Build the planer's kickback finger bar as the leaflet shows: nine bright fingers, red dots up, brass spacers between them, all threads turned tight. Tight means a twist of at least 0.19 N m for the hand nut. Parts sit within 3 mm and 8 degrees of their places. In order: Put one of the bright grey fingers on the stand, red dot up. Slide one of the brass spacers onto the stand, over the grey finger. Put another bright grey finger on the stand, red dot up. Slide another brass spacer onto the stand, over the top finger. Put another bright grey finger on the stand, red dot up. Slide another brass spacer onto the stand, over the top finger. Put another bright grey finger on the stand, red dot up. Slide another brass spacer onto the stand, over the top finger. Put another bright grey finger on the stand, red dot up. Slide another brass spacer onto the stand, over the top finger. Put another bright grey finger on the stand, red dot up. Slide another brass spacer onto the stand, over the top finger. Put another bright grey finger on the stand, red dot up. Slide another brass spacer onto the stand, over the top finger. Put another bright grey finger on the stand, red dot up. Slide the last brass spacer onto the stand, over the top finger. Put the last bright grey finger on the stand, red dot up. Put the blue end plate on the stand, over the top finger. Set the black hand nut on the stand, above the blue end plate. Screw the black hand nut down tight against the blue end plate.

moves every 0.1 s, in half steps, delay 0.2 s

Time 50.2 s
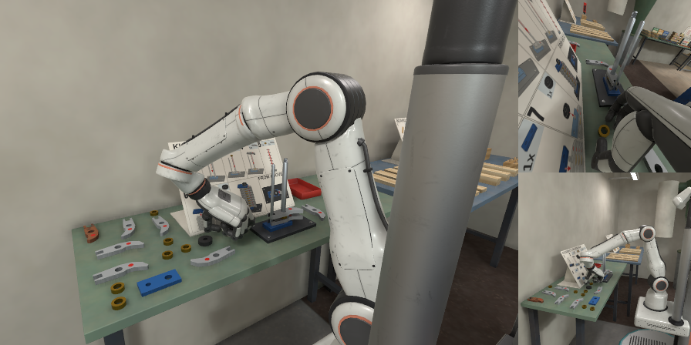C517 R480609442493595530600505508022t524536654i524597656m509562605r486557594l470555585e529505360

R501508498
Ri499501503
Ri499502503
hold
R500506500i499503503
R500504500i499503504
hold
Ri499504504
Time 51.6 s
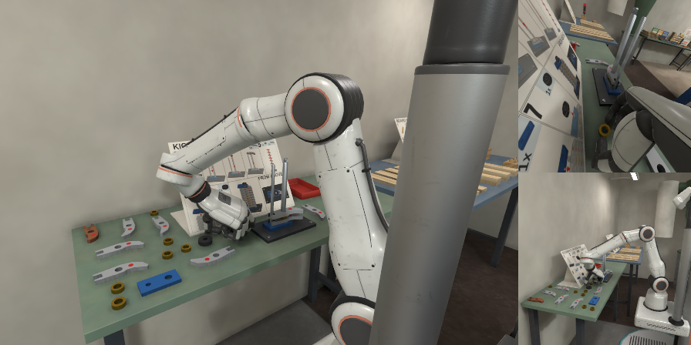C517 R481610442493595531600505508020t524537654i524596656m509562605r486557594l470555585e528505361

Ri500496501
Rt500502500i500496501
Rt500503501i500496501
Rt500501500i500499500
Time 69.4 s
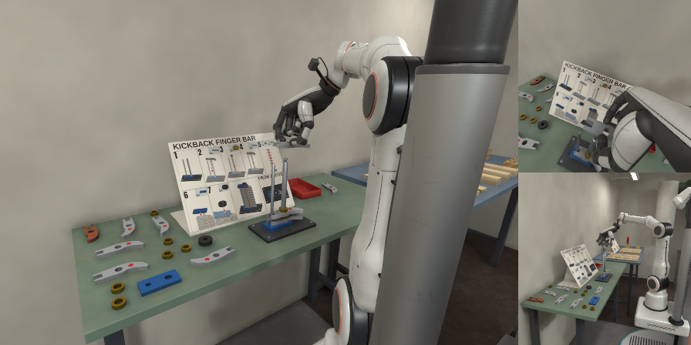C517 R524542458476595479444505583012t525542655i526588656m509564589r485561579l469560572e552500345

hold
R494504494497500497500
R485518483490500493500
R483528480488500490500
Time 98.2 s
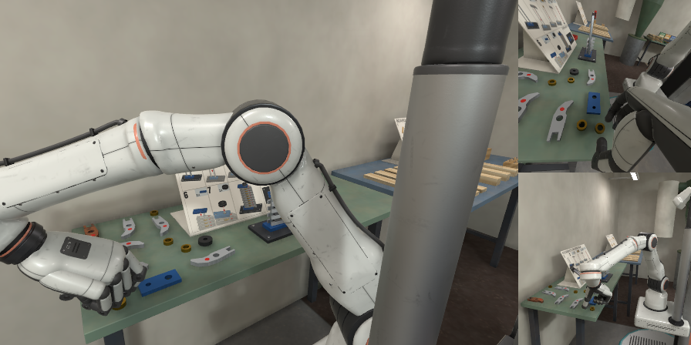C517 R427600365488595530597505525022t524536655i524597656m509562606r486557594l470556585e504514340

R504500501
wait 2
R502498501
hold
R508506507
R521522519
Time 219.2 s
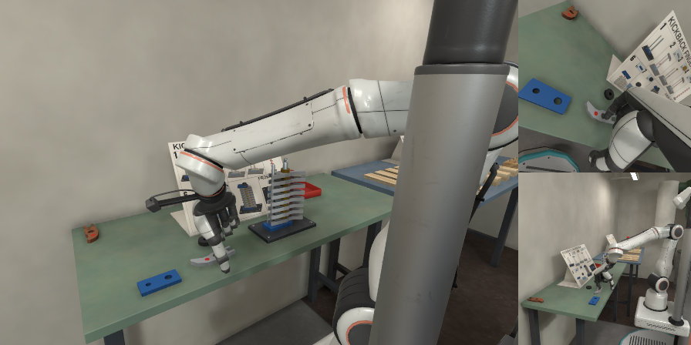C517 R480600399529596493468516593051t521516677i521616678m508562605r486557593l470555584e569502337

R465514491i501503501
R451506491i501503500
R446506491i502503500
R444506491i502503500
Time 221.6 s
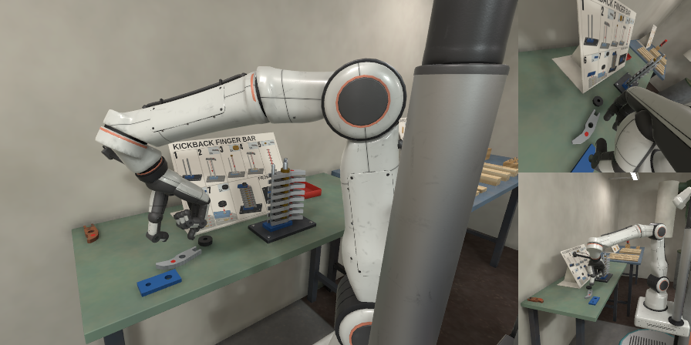C517 R453589401491599493569511572030t524534655i521608672m508562606r486557594l470555584e538501348

R493498515516582503500t500508497i501492503m501500496r500500496l500501497
R491498514517582499500t500500499i501498494m501500500r499500500l500500501
R491498516518582497500i500501492m500500501r500500501
R491498516516582495500i500503493
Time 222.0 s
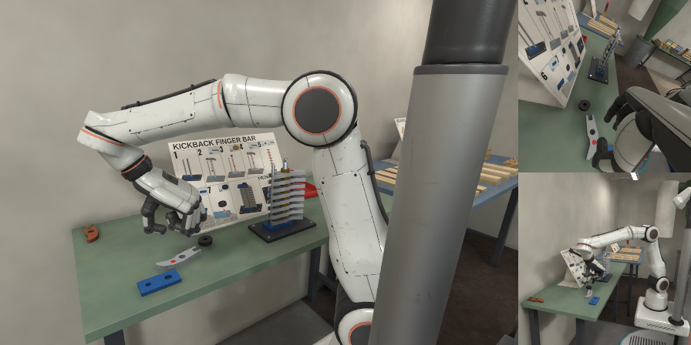C517 R451588405489599512598509519020t523538654i523598666m509562603r486557592l470556582e525505352

R491502516517580493500i500500498
R491526516513574492500
R493548515511564493500
R497558510508540496500
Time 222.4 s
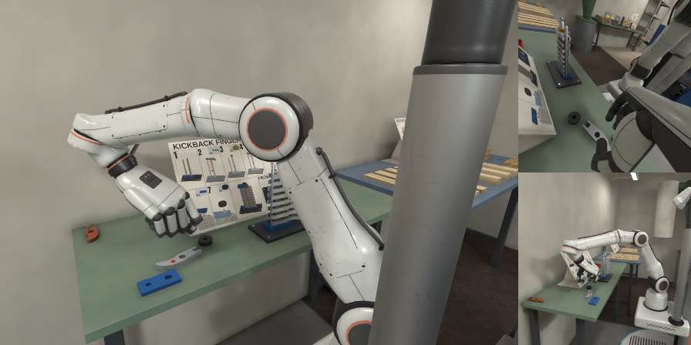C517 R449588409506596528592506461025t523534654i523600656m509562605r486557594l470555585e510512360

R501550503503516499500
R503526499
hold
hold
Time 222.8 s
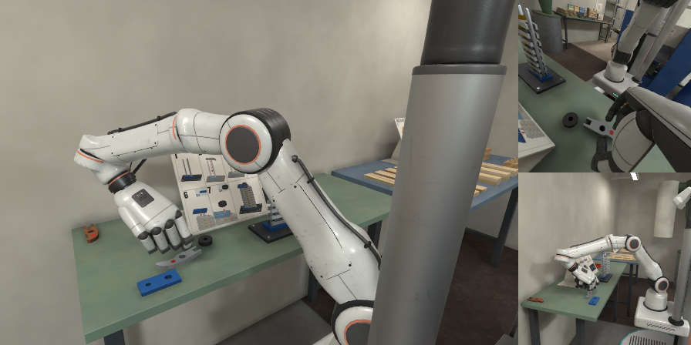C517 R449599411517594529579504439025t523534654i523599656m509562605r486557594l470555585e502519367

hold
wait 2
R504498499
hold
hold
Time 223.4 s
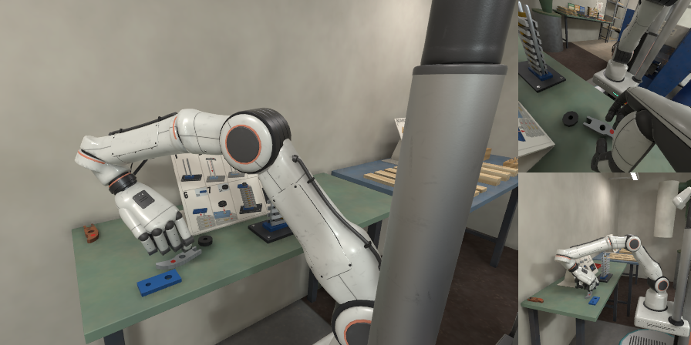C517 R449599411516594529579505439025t523534654i523599656m509562605r486557594l470555585e502519367

hold
R519514493500502500500
R535530488
R532540491
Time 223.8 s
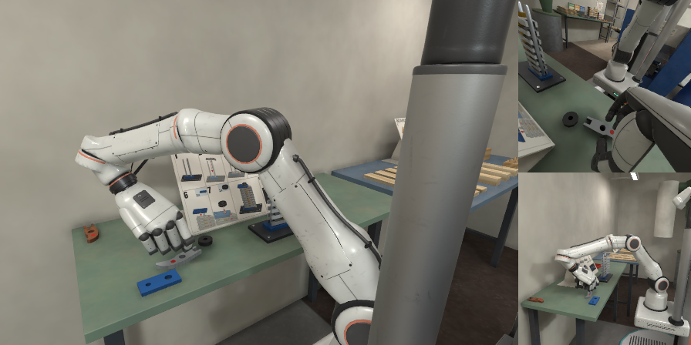C517 R449600411516594529579505439025t523534654i523599656m509562605r486557594l470555585e502519367

R516542495
R507536498500502500500
R504524499
R503510499
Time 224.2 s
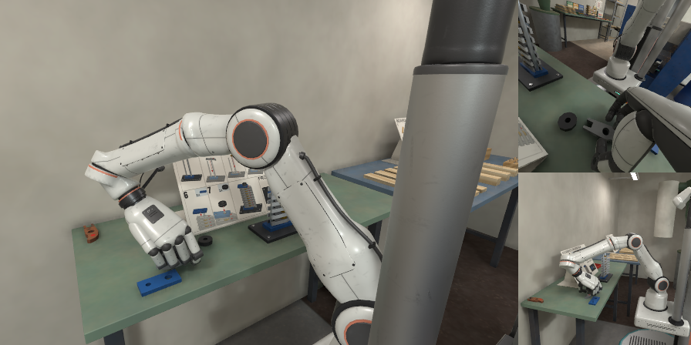C517 R455609409517594529579505439025t523534654i523599656m509562605r486557594l470555585e504517366

hold
Ri499502503
hold
Rt500504500i499500503
Rt501506500i500498502
Ri500497502
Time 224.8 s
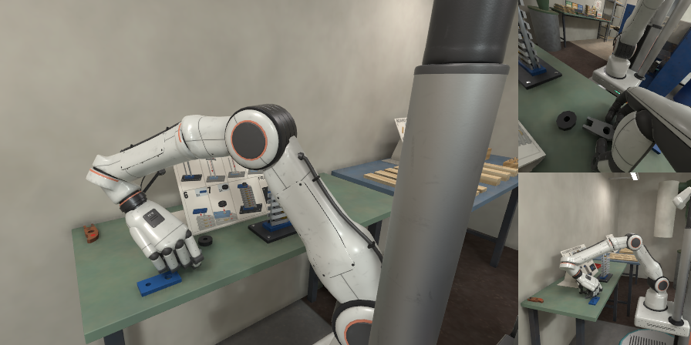C517 R455610409517594528578505438024t523534654i524598654m509562605r486557594l470555585e504517366

Rt500499500i500497502
R501506503i500497502
Ri500497502
Ri500497502
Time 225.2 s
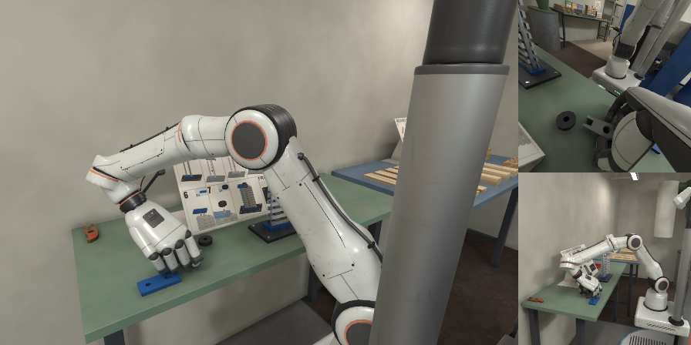C517 R455610408517594528578504438019t524537654i525594655m509562605r486557594l470555585e504517366

Ri500497502
hold
Ri499501501
Rt501508498i500496499m500500499r500501499l501500498
Rt501515495i501489496m500500495r500500496l501500496
R501504504t502519494i503484494
R501492503m500500495r500500496l501501496
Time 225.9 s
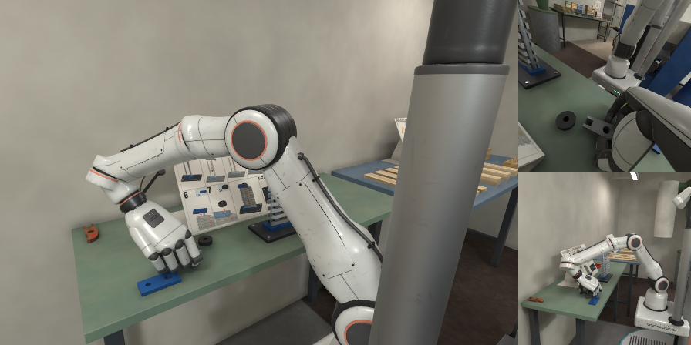C517 R455610408517594528578504438015t524539654i525591654m509562604r486557593l470555584e504518366

R503476503m500500496r500500496l501501496
R503454503501498503500t501515495m500500496r499500496
R506432506501494503500t501513496i501486494m500500496r499501496l500501497
R517408518502478501500t501510497i501489495m500500496r500501496l500501497
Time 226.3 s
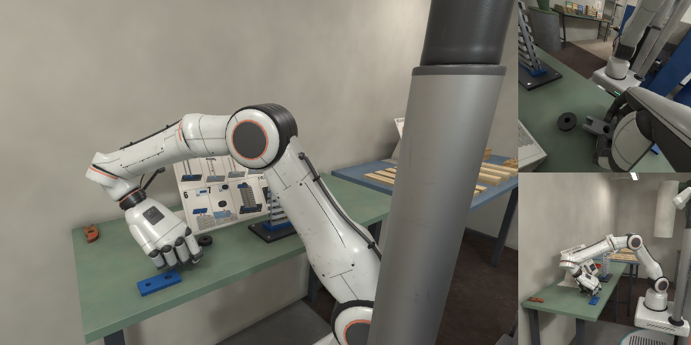C517 R455608409517594528579505438013t525541654i526591656m509562597r487557587l470556578e504517366

R532392533501460498500t501512496i502487494m500500496r500501496l500501497
R547390551501442498500t501514495i502485493m500500496r500501497l500501497
R558392562503428499500t501516494i502484492m500501497r499502498
R562392568503422499500t501516493i503483491m500502498r499502498l500501498
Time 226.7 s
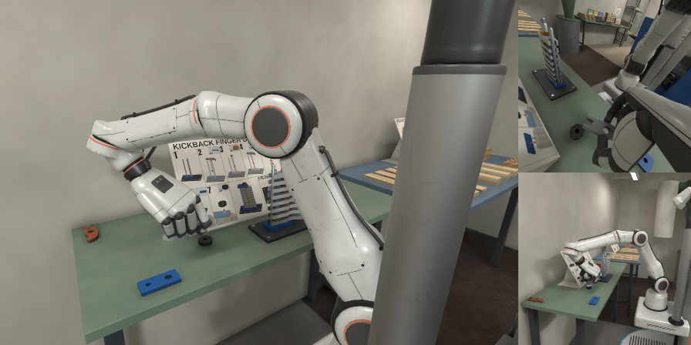C517 R459587414508595531590506458013t524541654i525590656m509562592r486558582l470558574e512512362

R562390570503422497500t502518493i504481491l500501499
R561390572505422497500r500502499
R560390569505422497500
R563386572505420497500
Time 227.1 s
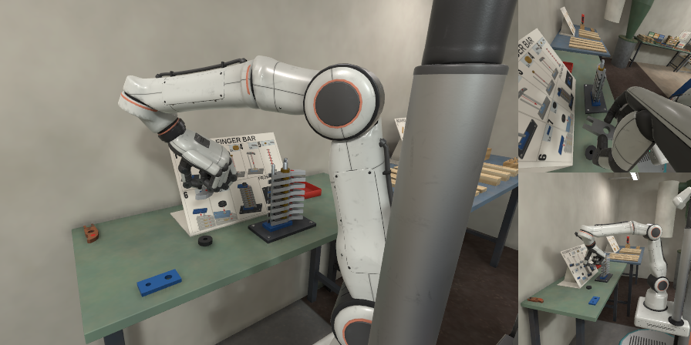C517 R470564429489595530599507515014t524541654i525590656m509564589r486560580l469559572e534502353

R561390572504420499500
R560402567504424499500
R559414559504428499500
R556432547506434502500
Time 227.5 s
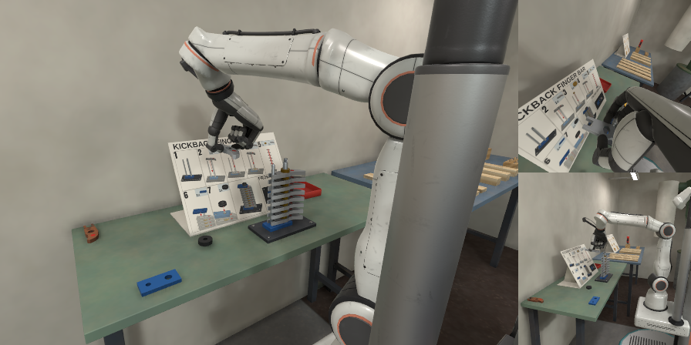C517 R482542444474595518573507569014t524541655i526590657m509564589r486561580l469559572e554500342

R555452538506442502500
R553468531506448502500
R550478526506452502500
R550490522506456502500
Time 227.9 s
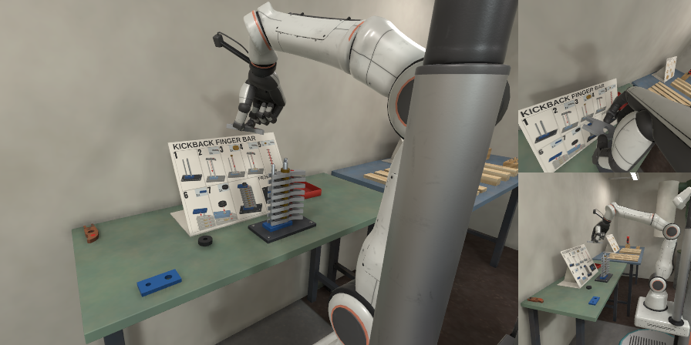C517 R493530453468595503532507595014t524541655i526590657m509564589r486561580l469559572e558501334

R551498518504456499500
R552506514504456501500
R553514511502456501500
R558522508502456501500
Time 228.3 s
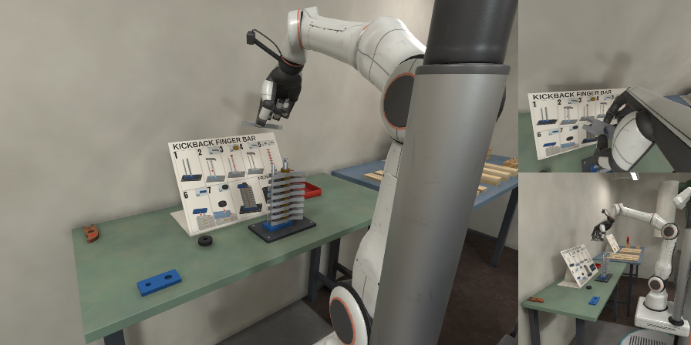C517 R503529457468595493497506600014t524541655i526590657m509564589r486561580l469559572e555501333

R557528505502456501500
R558538502500456500500
R557542499500458500500
R543536497500468500500
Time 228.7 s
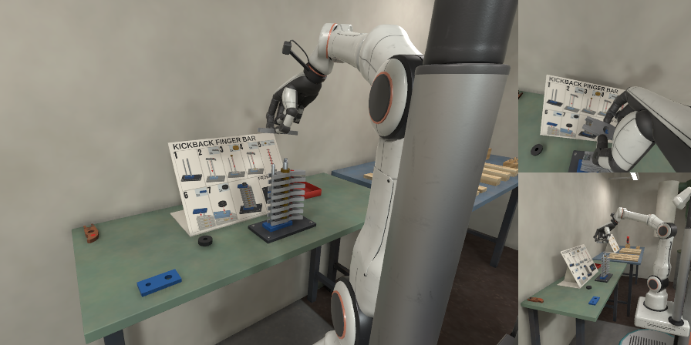C517 R516535458472595484464505593014t524541655i526590657m509564589r486561580l469559572e552500338

R528526496498478499500
R515514499
hold
hold
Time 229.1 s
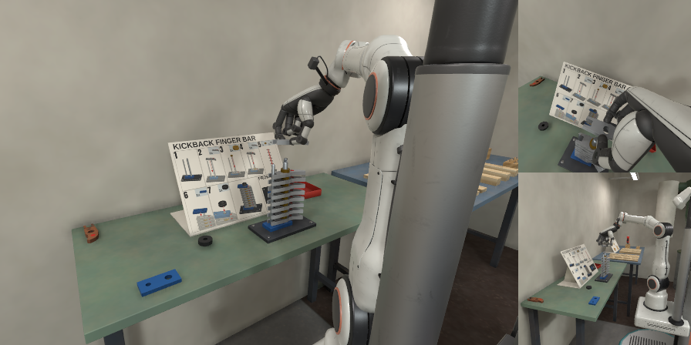C517 R524542457475594478444505583014t524541655i526590657m509564589r486561580l469559572e552500345

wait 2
R501498498
R499500497
hold
R499498497
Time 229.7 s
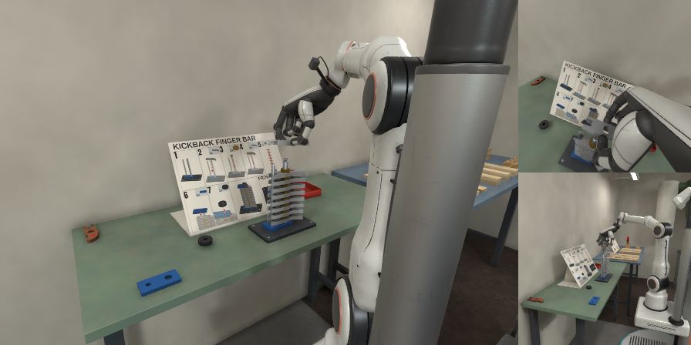C517 R525542457476594478444505583014t524541655i526590657m509564589r486561580l469559572e552500346

hold
R501498498
hold
R498506493503500499500
R491522482505504497500
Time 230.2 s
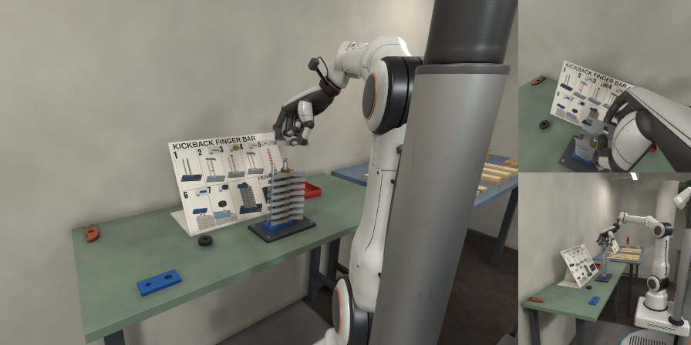C517 R524542457476594478444505583014t524541655i526590657m509564589r486561580l469559572e552500345

R488534479505506497500
R492538487
R499534496
R501530498
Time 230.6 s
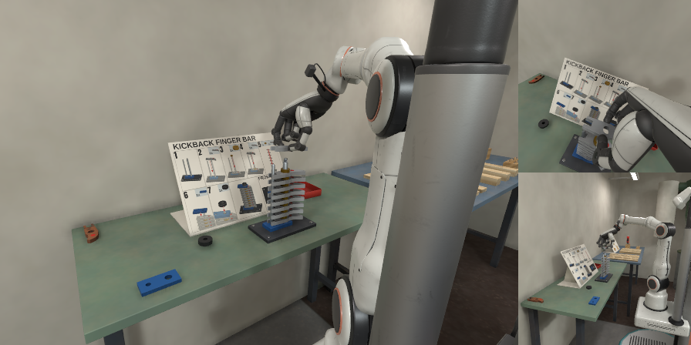C517 R523547455476595480446504584014t524541655i526590657m509564589r486561580l469559572e552500340

R502526501t503518494i503481490
R500526500
R500526500
R501526498
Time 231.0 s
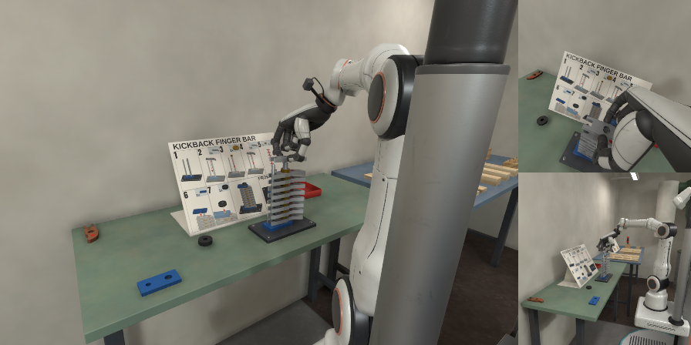C517 R522554454476595481447504584014t524541655i526590657m509564589r486561580l469559572e551500338

R501520498
R501508498
R501500498
hold
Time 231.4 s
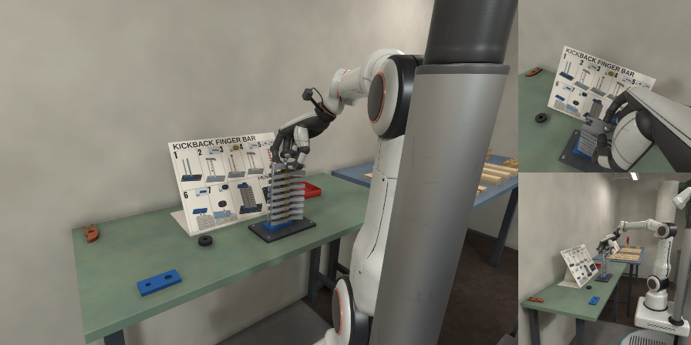C517 R522560454476595481447504584013t526542655i527590657m509564589r486561580l469559572e551500338

hold
Rt500508497i500490495
R503500499t500499500i500499500
Ri500501500
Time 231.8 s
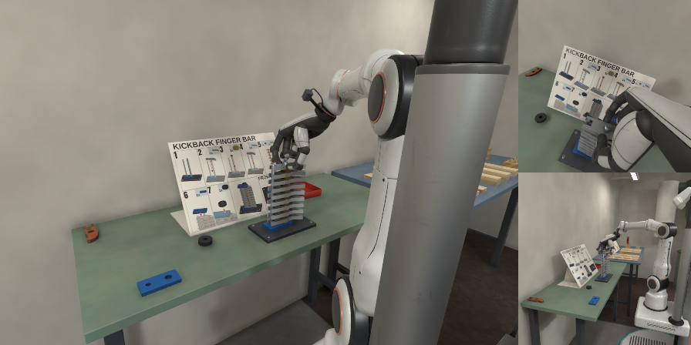C517 R522560454477595481447504584013t526542655i527590657m509564589r486561580l469559572e551500338

R502498501t500499500i501502500
R504496501t500499500i500502500
R504492501t500497500i500502500
R504472501t498492500i498509500m500498506r500499502l501498503
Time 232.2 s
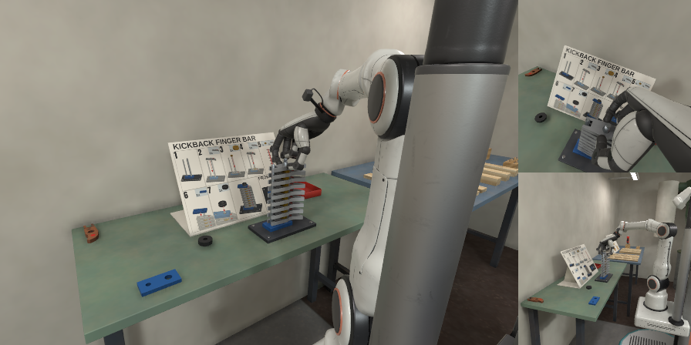C517 R523560454477595481447504584016t526540655i527592657m509564589r486561580l469559572e551500338

R502446501t498492500i497509499m500499508r500497509l501496505
R486420491t498496499i497505499m500500508r500499507l501498507
R462412475m500500508r500499504l500499504
R423450452501498498500m500499507r500500503l500500502
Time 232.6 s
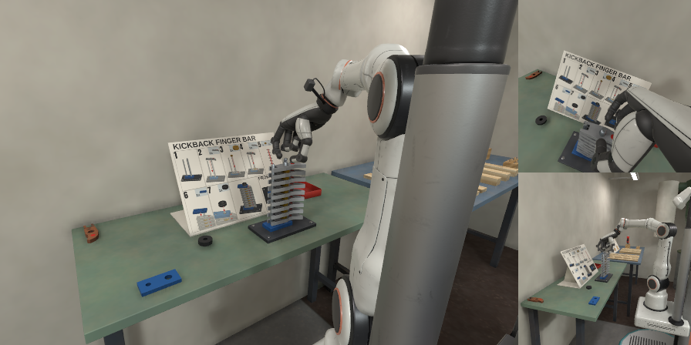C517 R523552455476595481447504585028t524532655i525601656m509563596r486558586l469556577e551500339

R394504437m500499505l500500502
R380530428m500500503r500500503l501500502
R383534427500498500500r500500503l501500502
R383536425500496500500r500500503l501500502
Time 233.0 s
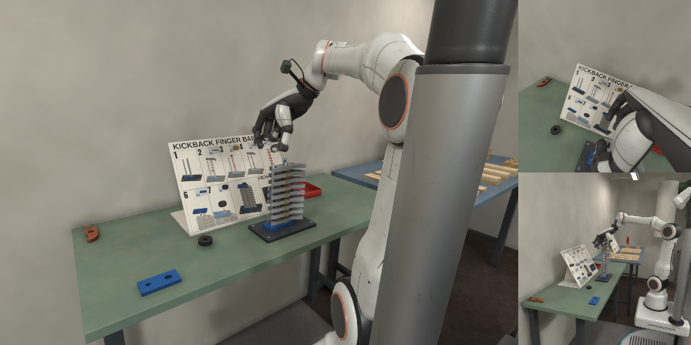C517 R505545444478596481446504584027t523532654i524601656m509562604r486558590l469556581e553501331

R387538426r500499502l500500503
R390540423r500499502
R394544418501498503500
R399550414
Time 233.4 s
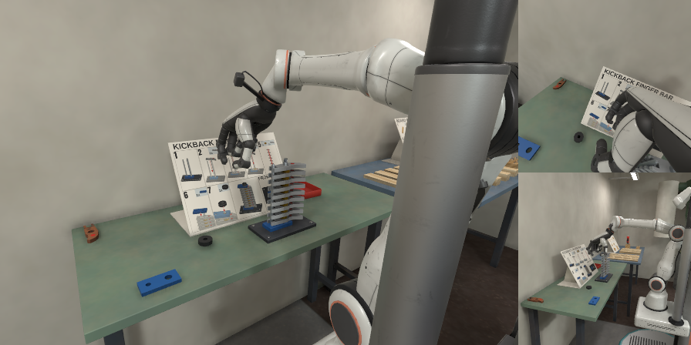C517 R480553428480596481445505583028t523532654i524601656m509562605r486558593l469556584e560502324

R405556409499498502500l501500500
R421566404500498500500
R440574399
R460582395499498502500
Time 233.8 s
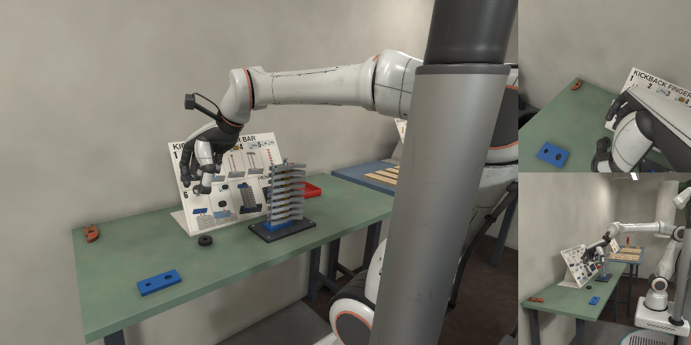C517 R459564409481596481444505583028t523532654i524601656m509562605r486557594l470556585e569503326

R478590397
R489600415499498502500
R495604437
R498586466497498501500
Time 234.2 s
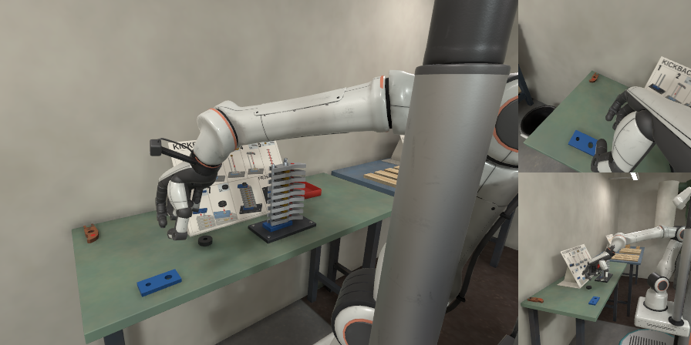C517 R451583387482597482443505582028t523532654i524601656m509562605r486557594l470556584e577505330

R501564484
R501532496
hold
hold
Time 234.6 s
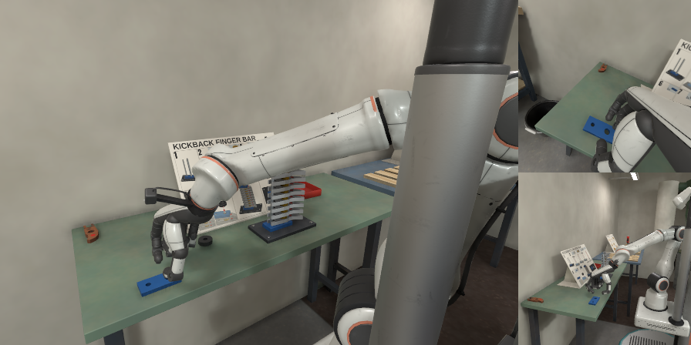C517 R451599381482597481442505581028t523532654i524601656m509562605r486557594l470556584e578504334

R502500501
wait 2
R501500503
R501500504
hold
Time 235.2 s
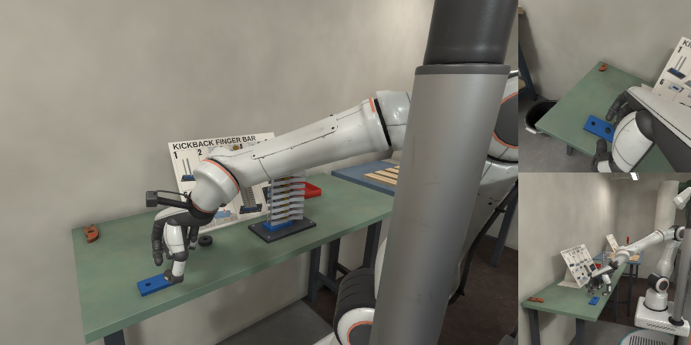C517 R451599381482596481442505581028t523532654i524601656m509562605r486557594l470556584e577504334

hold
hold
R486514510
R473530519500498500500
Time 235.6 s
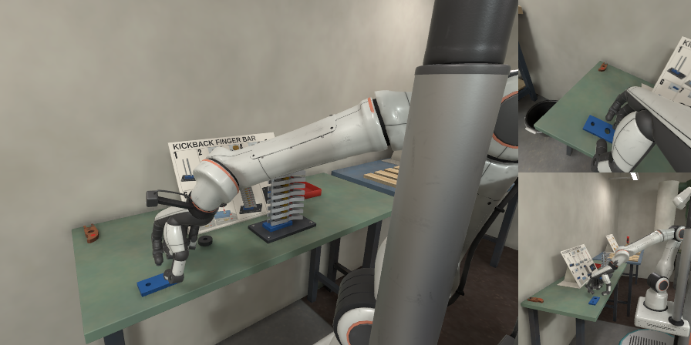C517 R451600381482596481442505581028t523532654i524601656m509562605r486557594l470556584e577504334

R476542517
R489544509
R497536503
R501526503
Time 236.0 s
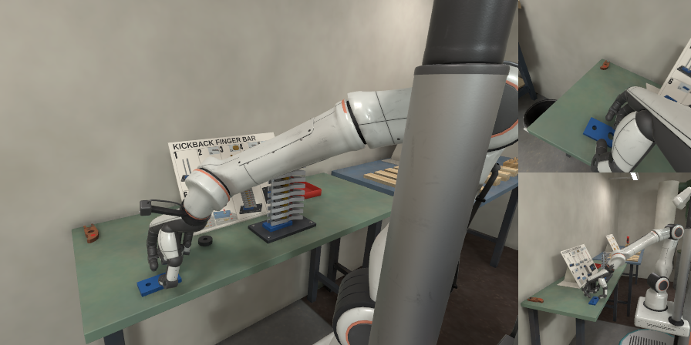C517 R446607384483597480441506581028t523532654i524601656m509562605r486557594l470556584e569502336

R502512501
hold
Ri499501502
hold
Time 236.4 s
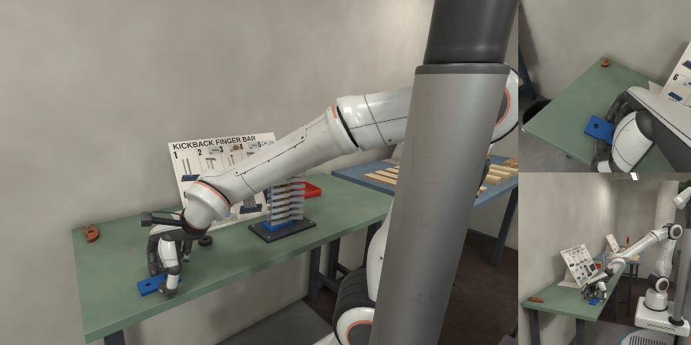C517 R446611384482596481441505581027t523532654i524600655m509562605r486557594l470556584e566501338

Rt501505500i500499502
Rt501507500i500496501
Rt500502500
Ri500501501
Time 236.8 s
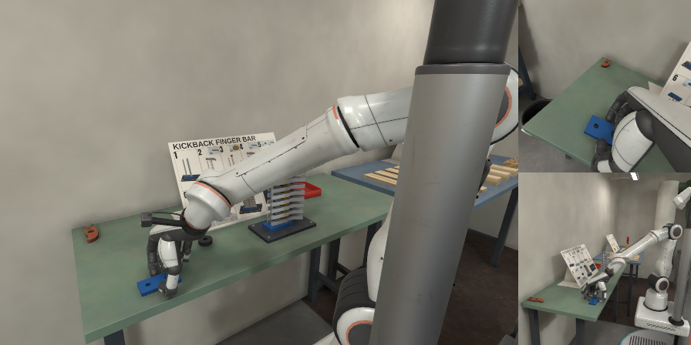C517 R446610384482597481441504581025t523534654i524599655m509562605r486557594l470556584e566501337

Rt501506498i501495499m500500498r500500498l500500499
Rt502514496i502489496m500499495r500500496l500500496
R503504499t502519494i503483494r500500496l501500496
R503492499i502484495m500500495r500500496l501501496
R502476501m500500495r500500496l501501496
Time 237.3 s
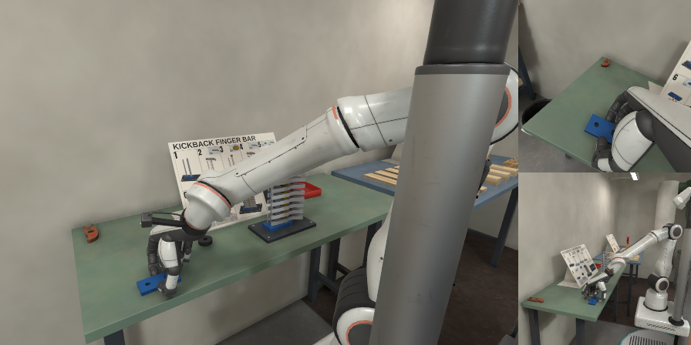C517 R446611384482597481441505581020t524538654i524597655m509562602r486557591l470556582e566501338

R501456503i502483494m500500496r500500496
R505442506m500500496r500501496l500501497
R516420522m500500496r499501496l500501497
R530406543m500500496r499501496l500501497
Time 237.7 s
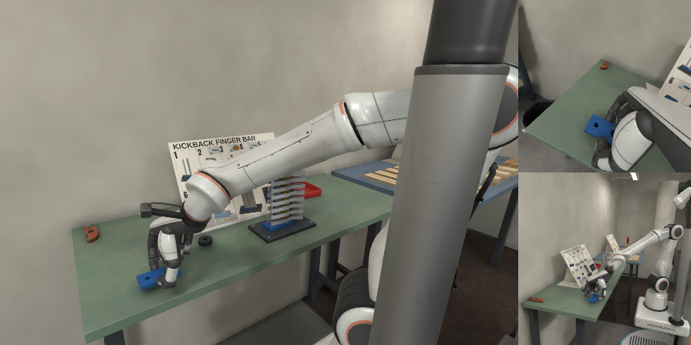C517 R446605385482597481442505581020t524538655i524596656m509562596r486557586l470557577e568502337

R543406568m500501496r499501497l500501497
R553418584
R558420594t501518493m500502498r500502498
R559422592501502498500
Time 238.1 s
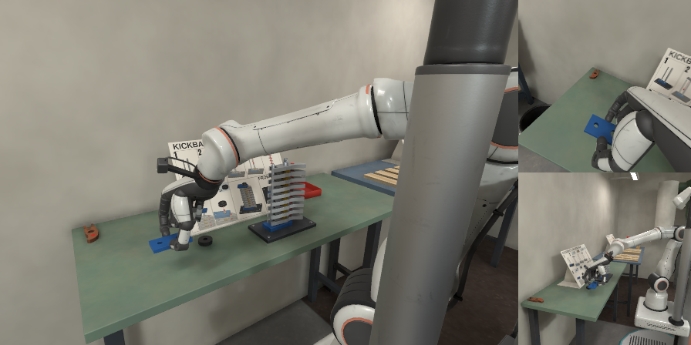C517 R453587396482596481442505581020t524538655i524596656m509562591r486558581l469559573e574504330

R560422595
R562422595i503484493r499502499
R563424593
R567424593
